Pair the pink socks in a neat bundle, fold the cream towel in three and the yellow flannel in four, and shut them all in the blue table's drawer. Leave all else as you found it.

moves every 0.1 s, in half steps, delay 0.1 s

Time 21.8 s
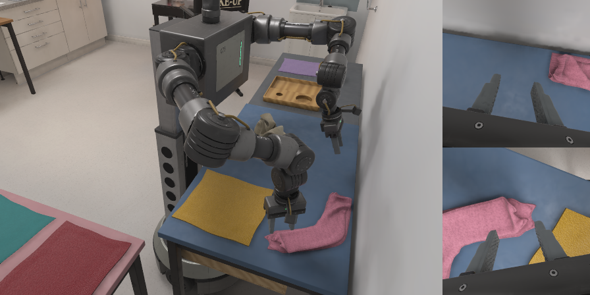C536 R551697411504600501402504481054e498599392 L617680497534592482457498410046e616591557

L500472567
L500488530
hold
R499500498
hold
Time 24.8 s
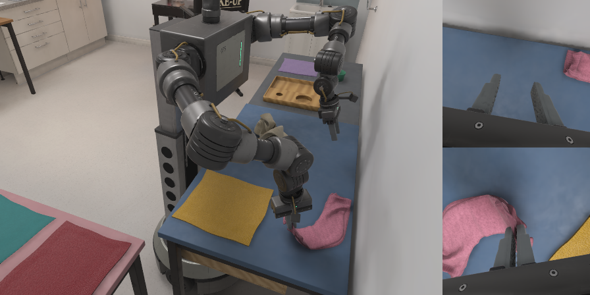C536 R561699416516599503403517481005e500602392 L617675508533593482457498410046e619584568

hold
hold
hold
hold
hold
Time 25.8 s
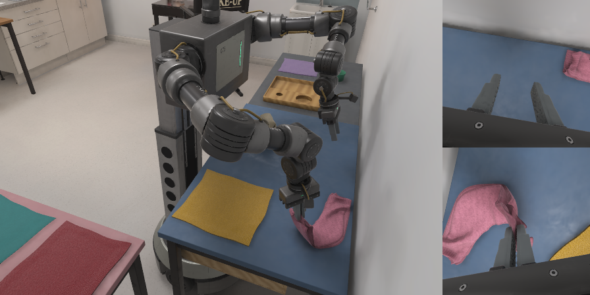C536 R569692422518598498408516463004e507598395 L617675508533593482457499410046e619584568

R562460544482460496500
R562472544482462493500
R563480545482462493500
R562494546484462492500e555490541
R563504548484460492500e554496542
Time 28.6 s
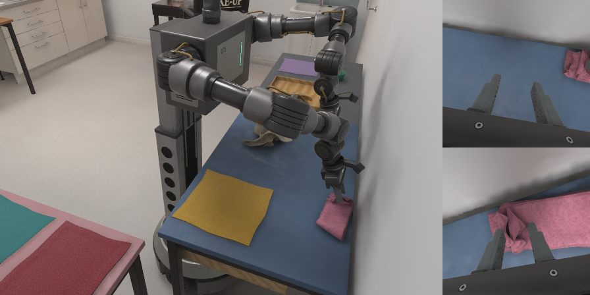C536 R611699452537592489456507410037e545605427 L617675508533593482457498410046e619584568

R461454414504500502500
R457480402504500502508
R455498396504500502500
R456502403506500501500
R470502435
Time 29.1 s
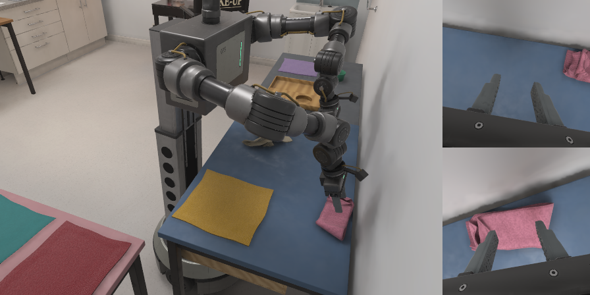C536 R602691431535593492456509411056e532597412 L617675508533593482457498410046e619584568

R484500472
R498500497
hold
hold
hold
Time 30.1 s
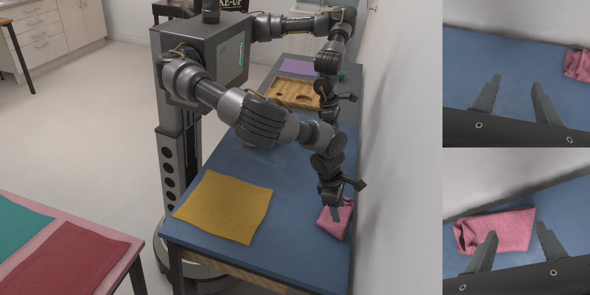C536 R598695425535594493455510411056e526598407 L617675508533593482457498410046e619584568

R490588503500508500500
R493570500
R497554502500502500460
R501530502500500497460
R502512506502500499460
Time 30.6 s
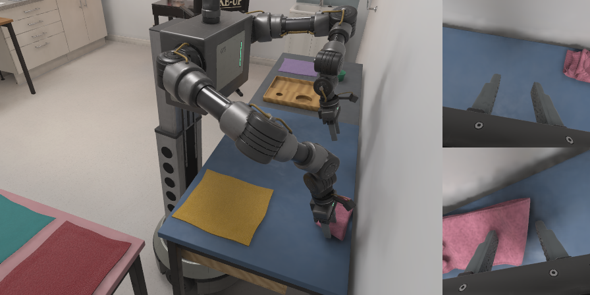C536 R597713425534594492451510413054e528610409 L617675508533593482457499410046e619584568

R503504508505500496460
R506506515508500497490
R507508517509500496491
R510510520509500496495
R509508516509500496490
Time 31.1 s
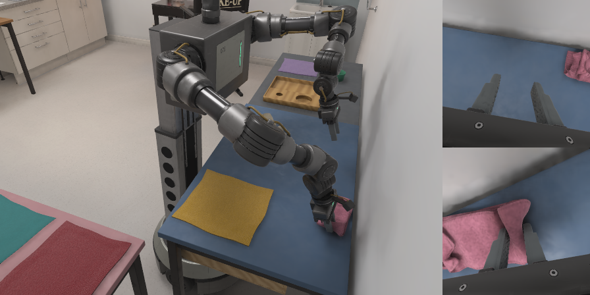C536 R598713428537593497452516414023e527612409 L616675508533593482457499410046e619584568

R507506512506500498490
R501508504503500500495
R502502506503500500494
R503484510501500502500
R509462518
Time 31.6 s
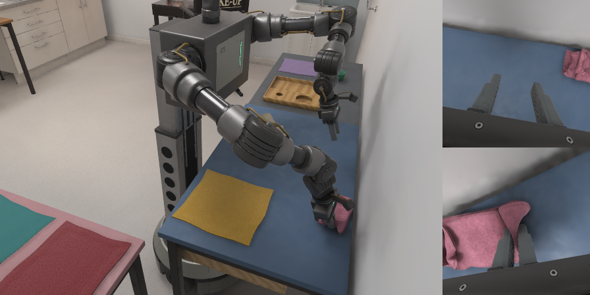C536 R600712430539592500452521415008e526613408 L617675508533593482457498410046e619584568

R513444525498500501500
R512440523e515454506
R508460517e512466506
R503482508e509482506
Re500498500
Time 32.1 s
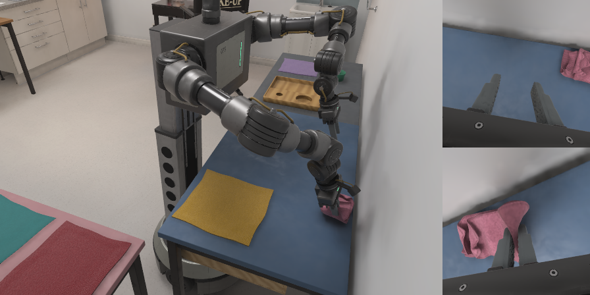C536 R602702435539592500452520415008e529606409 L617675508533593482457498410046e619584568

hold
hold
hold
hold
hold
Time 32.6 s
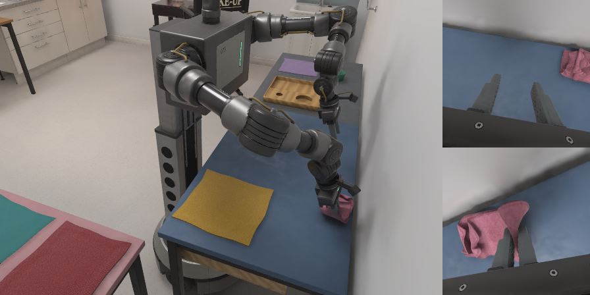C536 R602702435539592500452520415008e529606409 L617675508533593482457498410046e619584568

hold
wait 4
R513470528495500504500
R529446556491500504500
R543440585488498507500
R546466593486500508500
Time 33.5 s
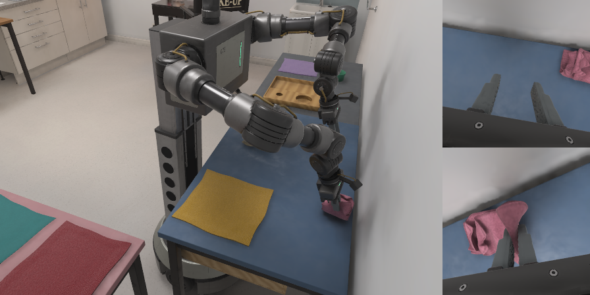C536 R604698439537593498452517414008e533603413 L616675508533593483457499410046e619584568

R546508593488500507500
R543544585492500506500
R535568571495500504500
R529566556497500502526
R516542535
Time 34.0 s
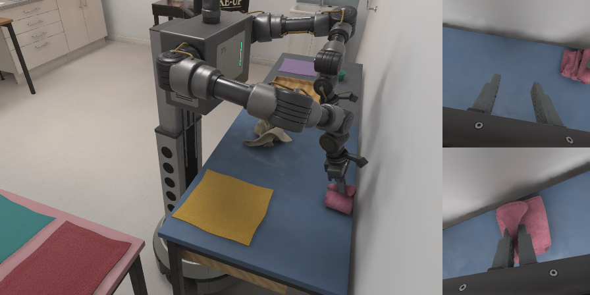C536 R614700459532594490451508413008e549605433 L617675508533593482457498410046e619584568

R508514517
R501496502
hold
hold
hold
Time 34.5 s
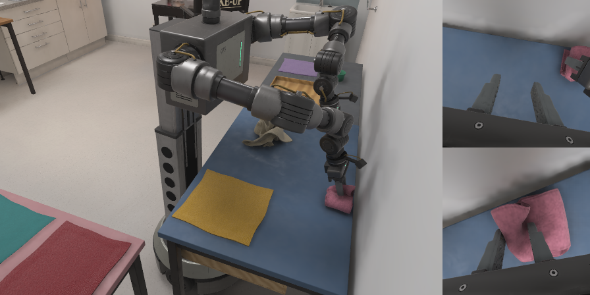C536 R616705464532594489451507413034e551609439 L617675508533593482457498410046e619584568

hold
hold
hold
hold
hold
hold
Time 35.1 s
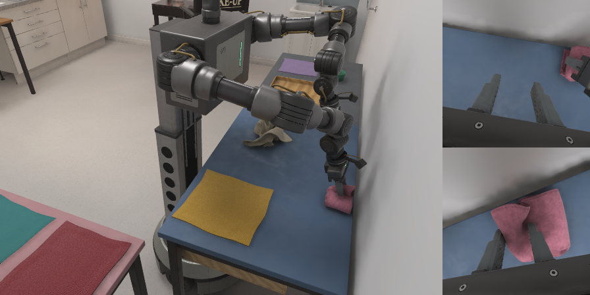C536 R616705464532594489451507413034e551609439 L617675508533593482457498410046e619584568

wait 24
R497460502
R492422503500500500505e496436485
R480394507
R465400513500500500512
R447408522
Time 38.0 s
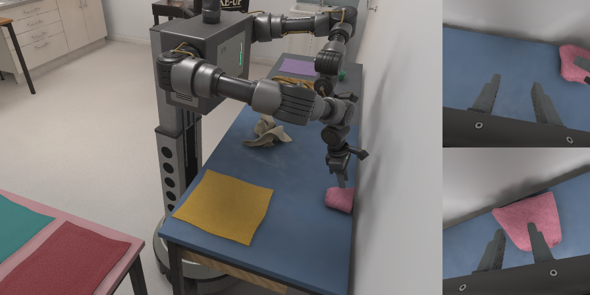C536 R615694464532594489451507413035e551600437 L617675508533593482457498410046e619584568

R439424522
R453452517
hold
hold
hold
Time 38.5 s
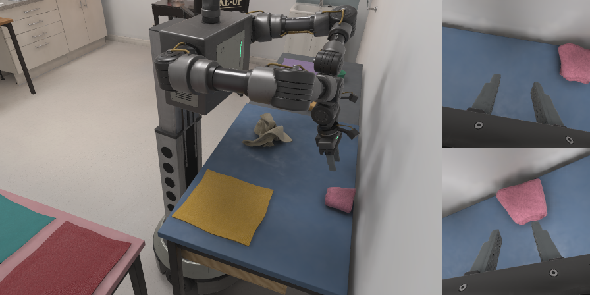C536 R605679468533594489451507413046e547589432 L616675508533593482457498410046e619584568

hold
hold
hold
hold
hold
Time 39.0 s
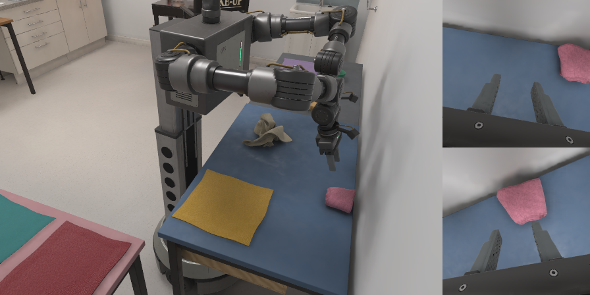C536 R605679468532594490451507413046e547589432 L617675508533593482457498410046e619584568

hold
hold
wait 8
B494500505
B482500515
B467499530
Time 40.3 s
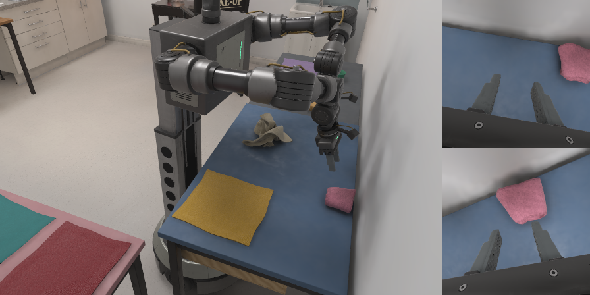C536 R604679469532594490451507413046e547589432 L616675509533593483457499410046e618584568

R493492508 L492494509499498498500 B454498546
R490490514 B444497555
R492492513 L492494513 B438496558
B436496559
B439496555
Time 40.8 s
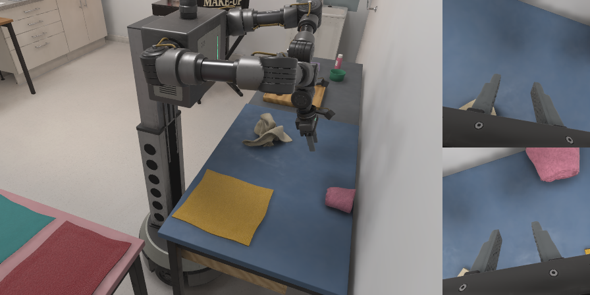C536 R591678501534594495465507406046e541589452 L596675542536592488472498404046e593584596

R504502494500500500500 B449497545
R504502494 B460497535
L505502496 B474498523
R503504497 B489498509
R504504494 L506502493
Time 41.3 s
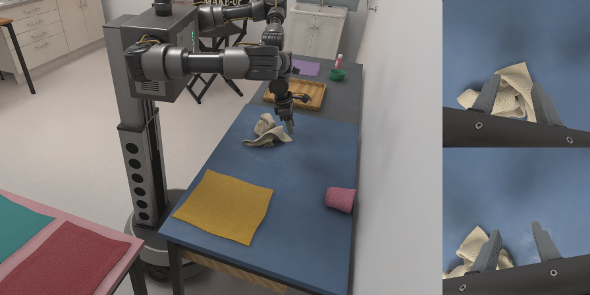C536 R576678524535594499478507403046e533589473 L576674566538592493485498401046e563584623

hold
hold
hold
hold
hold
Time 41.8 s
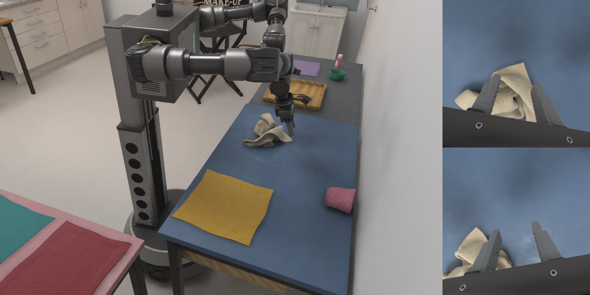C536 R577679523534594499478507403046e532589472 L577675564537593493485498401046e563584622

R502502499
hold
hold
hold
R493498505500504500500 L500500500502504499500 B500500500
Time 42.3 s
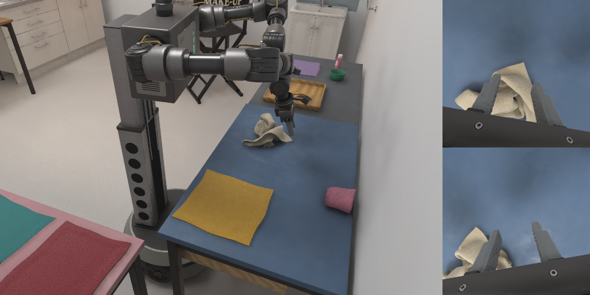C536 R577679523534594499478507403046e532589472 L577675564537593493485498401046e563584622

R470502517506522504500 L508506493510528505500
R444504533514544510500 L520514484521556509497
R425506545519560512500e508492538 L527518480526574512500
R420506549517564513500e508482544 L527518480526578512500
R418504549516564513500e507470547 L524516478526580512500
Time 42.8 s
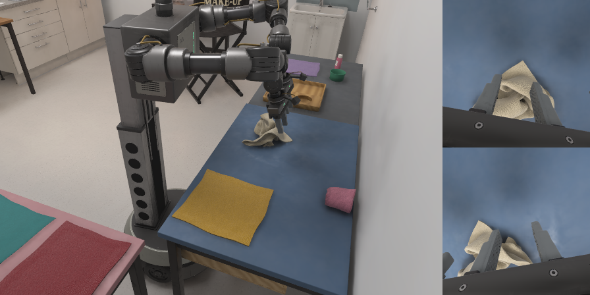C536 R567680529529596498451513414046e533590475 L581678562529595493452509413043e563585622

R417504548516566513500e507488542 L523514481524580513500
R419504547515566512500e506488545 L521518482522580513500
R421508546513566512500e505492549 L519522482518582515500
R423508545513566512500e504494545 L514528486516582515500
R427512544512566515500e504500539 L508532493512584515497
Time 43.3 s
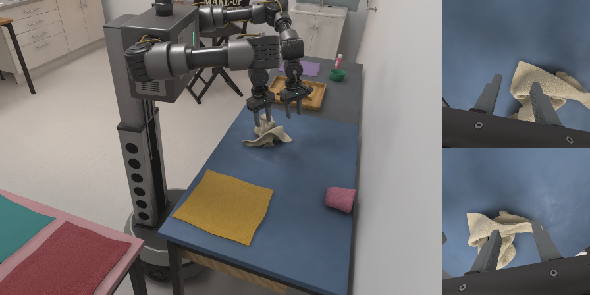C536 R548681540518598497414514452046e534586487 L586682557515599496408512462043e562585614

R432520540511566513500e504514535 L501536497510584516500
R444530533509566514500 L497536499508582516500
R461550521507566512500 L496538500508582516500
R477562513507562512500 L498536501507578514500e496524465
R489548504503542509500 L498526501505552509500e497522475
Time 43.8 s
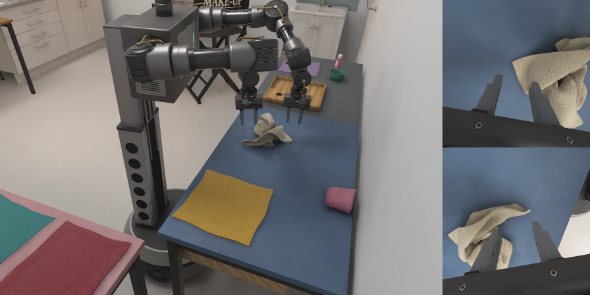C536 R535688547507600498400507504046e535591494 L586690557500600499404500528040e561588605

R496524501 L498512501502524506500
hold
L498498501
hold
hold
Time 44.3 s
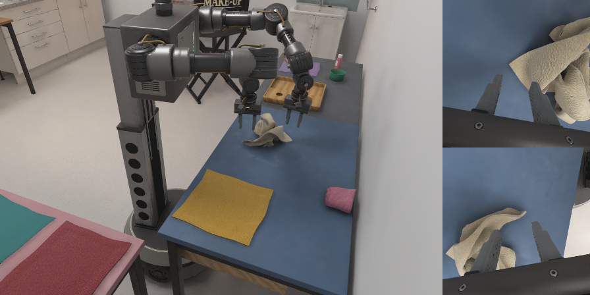C536 R534693548503600499402503517046e536597494 L586693557496600501410496544040e561591602

hold
hold
R500498500 L500500500
hold
hold
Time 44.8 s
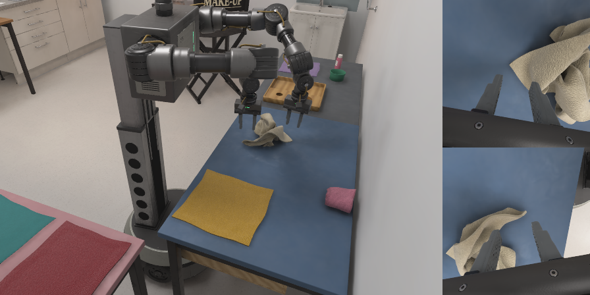C536 R534693548503600499402503517046e536597494 L586693557496600501410496544040e561591602

hold
R502538499 L496538500
R502576499502500499500 L492574501e503566497
R502598499 L490598502502500499500e499588492
R504590500 L494588502e495574493
R504572500 L496572500
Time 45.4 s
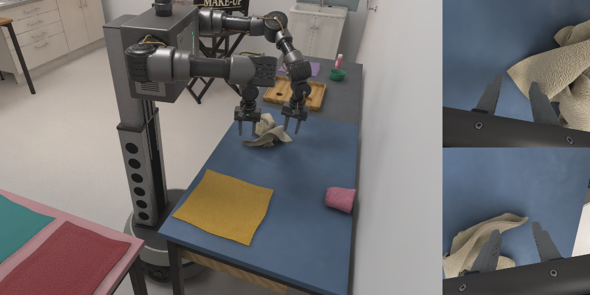C536 R534704548503600500402503517046e536606495 L585704557496600502410496544040e561601601

R498556501499500498460 L496554501499502498460
R500530500499500498490 L496530500
R502514499501500497490 L496512501501500502500
R508514497500500496490 L489508506505500509500
R519512495498500490490 L488508509507500512500
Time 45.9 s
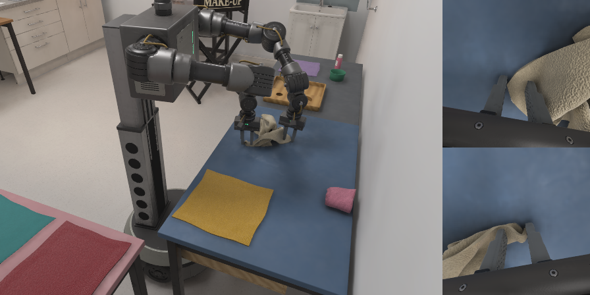C536 R534713548505600499402505517035e535613496 L584714557497600502410496544021e560609599

R525510493498500488490 L488508509507500512500e497516491
R519510495498500490490 L486506509504500511500e499520496
R515510494498502494490 L488506507503500509500e497516497
R506510498500500500493
R503510497501500502493
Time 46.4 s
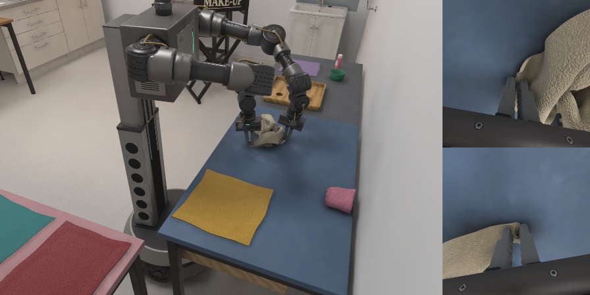C536 R539713547515599498403515517013e535613497 L581714559489599506411487544006e559611597

R503502497501500502493 L500498500
R499474498 L501470502
R499442498e505450496 L501436502
R500414500e506424493 L500408500
R498410501e504426494 L497408499
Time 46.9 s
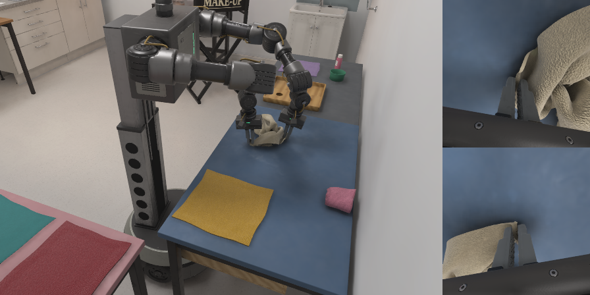C536 R539709547514599498403514517008e536609497 L581709559488599506411486544006e560607599

R498436501 L496436501
R499472498
hold
hold
hold
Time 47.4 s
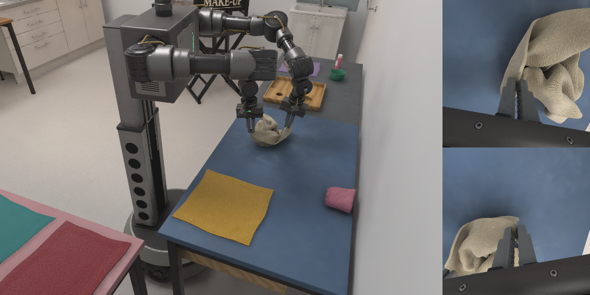C536 R539697547514599498403514517008e536599495 L581697559488599506411486544006e561598601

hold
hold
R497500503 L498498501
hold
hold
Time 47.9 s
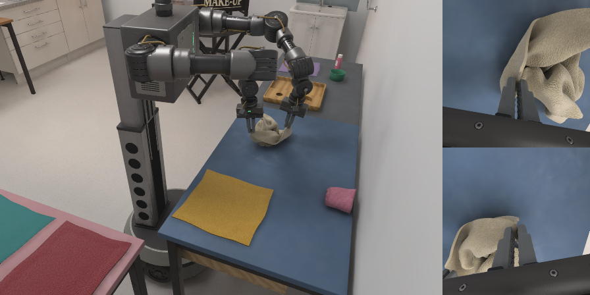C536 R539697547514599498403514517008e536599496 L580697559488599506411486544006e561598601

hold
R497500499
hold
R504480492497488497500 L503480503500494494500
R513444478488464492500 L510444509496486484500
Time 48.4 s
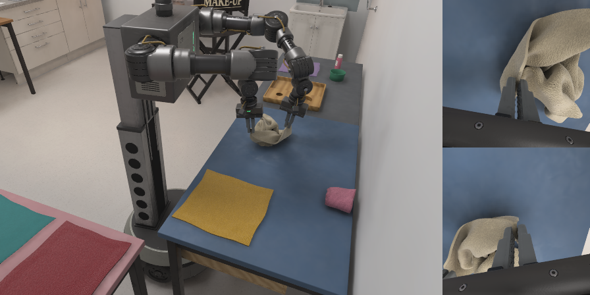C536 R538697547514599498402514517008e536599496 L580696559488599506411486544006e561598602

R522408466483444487500e493404492 L514410514494478477500
R524394461479434484500e483370495 L515392518492474473500
R525394459479436484500e475370490 L514392516492474473500
R533394456477434485500e470382481 L520392514492474473500
R538394454476436486500e467400469 L523396511490474474500
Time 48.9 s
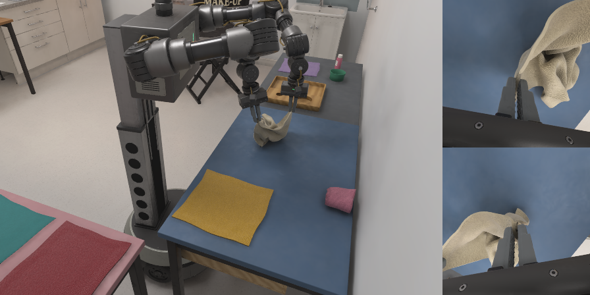C536 R544676539527596494408524471007e533578495 L584675563506600501404506527005e562584614

R546396451474438486500e463410464 L526396507490474474500e481418535
R548398452472440487500e462418461 L525400506488474474500e476420528
R553398453470440488500e459424458 L527398505488476474500
R555400452470442488500e456430456 L527400503487476475500
R559404451470444488500 L529402502487478477500
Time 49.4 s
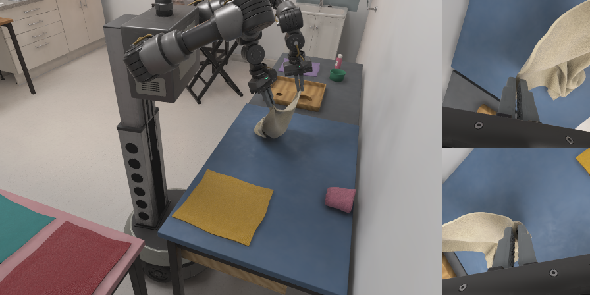C536 R555651528541591490437521425007e525557486 L590651564528596495404528506005e558567623

R564404449468446488500 L530404500485478478500e474442516
R565408451466448489500 L530408495485478478500e467434510
R569408451464450490500 L530408493485478478500e467438508
R570408453464452490500 L530410493484480478500e470450507
R571408455464454490500 L531410491484482478500
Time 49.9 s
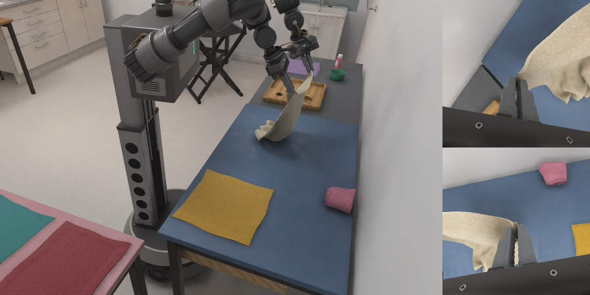C536 R570630517554583487475502403007e515544476 L597629564546588491412544485005e551553626

R573410454462454490500 L534410489481482477500
R573412454460454491500 L540410487482482479500
R572410452458456490500 L543412484482482479500
R573408454456456491500 L546410481482482479500
R571410455456458491500 L547410478479482478500
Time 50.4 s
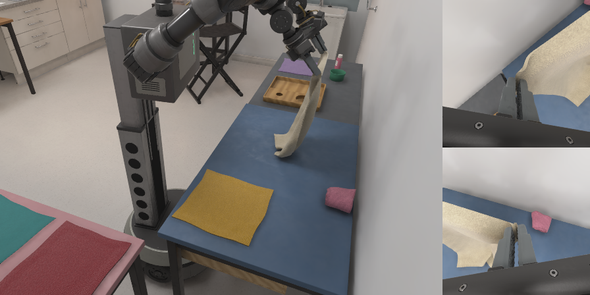C536 R587608506565575485510472405007e508538471 L606608561561578487423555466005e546545627

R571410457457458492500 L550408479479482478500
R573410454456458491500 L551408481479482478500
R558426461463466492500 L542428487483486483500
R533458473 L524460495
R508488488491496499500 L510486503
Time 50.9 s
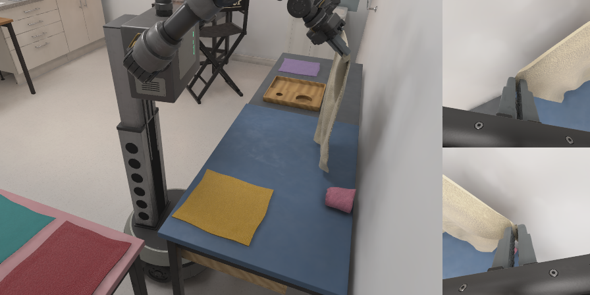C536 R603589498574565485534443425007e504534470 L616589555574565483437558449005e543541624

R500502494
hold
hold
hold
hold
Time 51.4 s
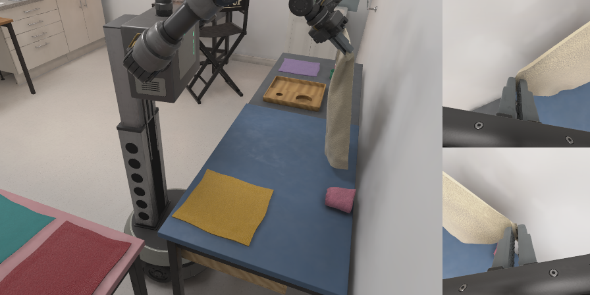C536 R604588497575564484535442426007e504534471 L616588555575564483438558448005e543540624

hold
hold
hold
hold
hold
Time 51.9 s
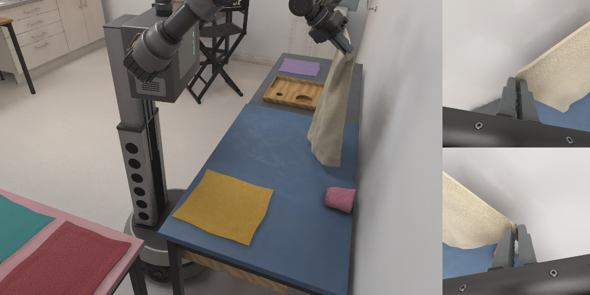C536 R604588497575564484535442426007e504534471 L616588555575564483438558448005e543540624

hold
hold
hold
hold
hold
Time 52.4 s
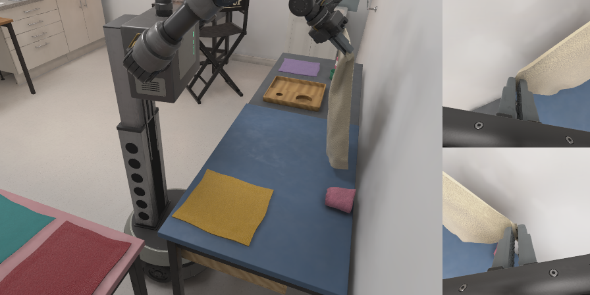C536 R604588497575564484535442426007e504534471 L616588555575564483438558448005e543540624

hold
hold
hold
hold
hold
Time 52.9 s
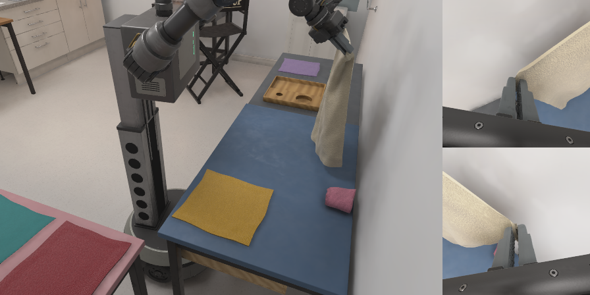C536 R604588497575564484535442426007e504534471 L616588555575564483438558448005e543540624

hold
hold
hold
hold
hold
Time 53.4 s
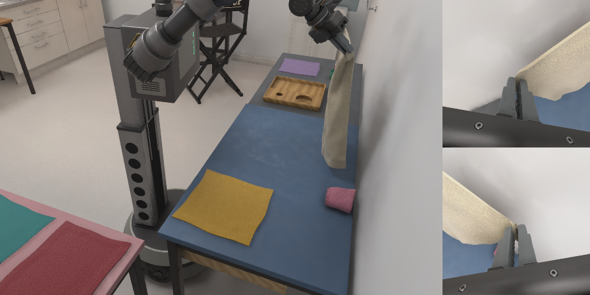C536 R604588497575564484535442426007e504534471 L616588555575564483438558448005e543540624

hold
hold
hold
hold
hold
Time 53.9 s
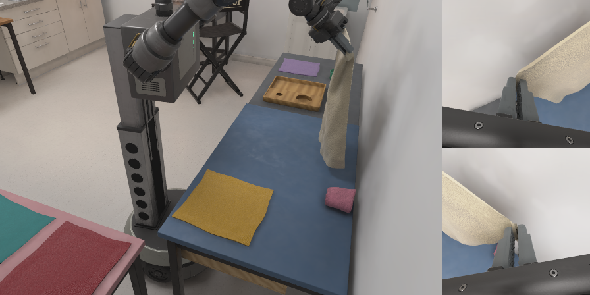C536 R604588497575564484535442426007e504534471 L616588555575564483438558448005e543540624

hold
hold
hold
hold
hold
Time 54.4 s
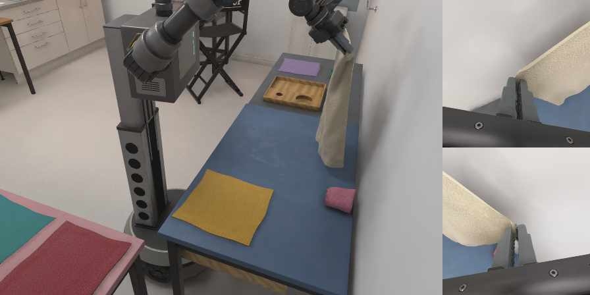C536 R604588497575564484535442426007e504534471 L616588555575564483438558448005e543540624

R472532500500502506500 L477530513504498505500
R444558506501502515500 L451558518505498513500
R419578511502502523500 L424576524508498521500e502502516
R405576514503502526500 L410574527507496525500e490488514
R393574516505502530500 L397572532508496529500e481478513
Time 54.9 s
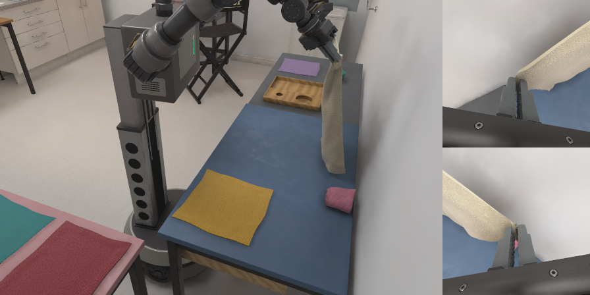C536 R594597499569571486540446425007e503534468 L607597557569571484433554449005e544541626

R385570519505502532500 L390570532509498531500e476472511
R384572519505502532500 L388572533510498533500e477476508
R386578521504502535500 L389576534511498534500e488486509
R390586519505502537500 L393586533511498536500e505506507
R394590520506502538500 L398588531510500539500e517518505
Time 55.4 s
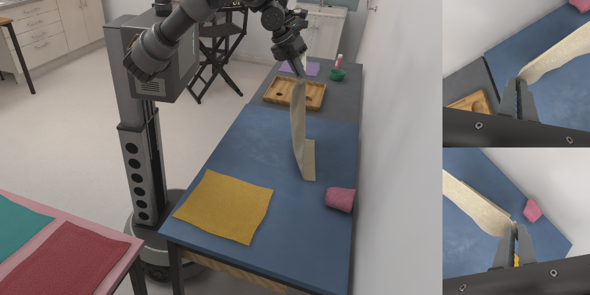C536 R569614504550586490550461423007e501534464 L582613563551585489422540451004e539536628

R397598521508500540500 L400598528511500541500
R399598520509500541500 L402598528511500541500
R398600518507500542500 L402600528512500538500
R400600518506502540500e537544495 L401598526510500539500
R398600518506502540500e539550496 L402600528511500541500
